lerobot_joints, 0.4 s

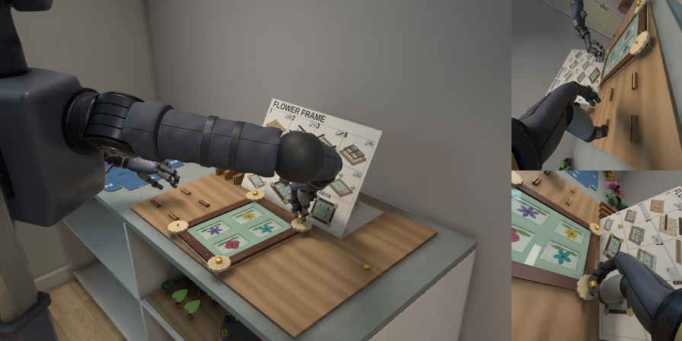R joints 47 80 -74 87 120 -38 -60, 470 -446 70, 0 0 -100, 72 69 0, 8, tips 15 35 125, 25 57 126, 6 59 125, -10 43 56, -22 42 51. L joints 66 40 -105 100 68 0 -32, 500 2 76, 45 -36 -82, 4 92 -38, 48, tips 15 -15 124, 23 -78 125, 6 -79 125, -10 -40 66, -21 -39 60. Torso joints 754. Base. Camera -574 -769 748, 82 36 -44, 38 -93 -5
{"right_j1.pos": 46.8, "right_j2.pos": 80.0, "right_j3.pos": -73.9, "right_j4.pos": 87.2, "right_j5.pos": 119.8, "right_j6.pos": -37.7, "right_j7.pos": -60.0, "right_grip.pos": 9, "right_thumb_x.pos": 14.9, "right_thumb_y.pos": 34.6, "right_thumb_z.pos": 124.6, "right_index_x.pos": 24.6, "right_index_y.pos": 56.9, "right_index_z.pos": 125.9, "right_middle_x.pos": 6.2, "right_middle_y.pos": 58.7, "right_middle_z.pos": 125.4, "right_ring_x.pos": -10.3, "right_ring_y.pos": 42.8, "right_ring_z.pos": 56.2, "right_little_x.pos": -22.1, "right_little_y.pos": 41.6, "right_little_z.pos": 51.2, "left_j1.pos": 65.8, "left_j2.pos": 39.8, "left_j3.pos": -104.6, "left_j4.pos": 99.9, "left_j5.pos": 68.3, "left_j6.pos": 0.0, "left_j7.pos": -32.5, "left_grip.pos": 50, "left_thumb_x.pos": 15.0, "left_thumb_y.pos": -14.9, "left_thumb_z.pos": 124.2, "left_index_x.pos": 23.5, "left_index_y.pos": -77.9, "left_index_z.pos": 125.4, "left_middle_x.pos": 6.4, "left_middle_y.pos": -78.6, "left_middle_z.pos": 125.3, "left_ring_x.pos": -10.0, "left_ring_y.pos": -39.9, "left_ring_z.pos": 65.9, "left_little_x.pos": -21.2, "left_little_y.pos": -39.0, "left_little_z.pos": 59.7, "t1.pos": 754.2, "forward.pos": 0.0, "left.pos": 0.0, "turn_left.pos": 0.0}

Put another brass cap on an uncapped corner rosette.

{"right_j1.pos": 45.5, "right_j2.pos": 79.0, "right_j3.pos": -74.0, "right_j4.pos": 86.0, "right_j5.pos": 120.6, "right_j6.pos": -36.6, "right_j7.pos": -61.6, "right_grip.pos": 0, "right_thumb_x.pos": 16.9, "right_thumb_y.pos": 47.1, "right_thumb_z.pos": 120.8, "right_index_x.pos": 22.4, "right_index_y.pos": 48.1, "right_index_z.pos": 122.9, "right_middle_x.pos": 6.0, "right_middle_y.pos": 54.5, "right_middle_z.pos": 123.8, "right_ring_x.pos": -10.6, "right_ring_y.pos": 42.4, "right_ring_z.pos": 56.0, "right_little_x.pos": -21.4, "right_little_y.pos": 41.7, "right_little_z.pos": 51.8, "left_j1.pos": 65.8, "left_j2.pos": 39.8, "left_j3.pos": -104.6, "left_j4.pos": 99.9, "left_j5.pos": 68.3, "left_j6.pos": 0.0, "left_j7.pos": -32.4, "left_grip.pos": 51, "left_thumb_x.pos": 15.6, "left_thumb_y.pos": -14.2, "left_thumb_z.pos": 124.2, "left_index_x.pos": 23.7, "left_index_y.pos": -78.7, "left_index_z.pos": 125.3, "left_middle_x.pos": 6.4, "left_middle_y.pos": -78.7, "left_middle_z.pos": 125.2, "left_ring_x.pos": -10.1, "left_ring_y.pos": -40.0, "left_ring_z.pos": 65.4, "left_little_x.pos": -20.8, "left_little_y.pos": -39.0, "left_little_z.pos": 59.7, "t1.pos": 754.2, "forward.pos": 0.0, "left.pos": 0.0, "turn_left.pos": 0.0}
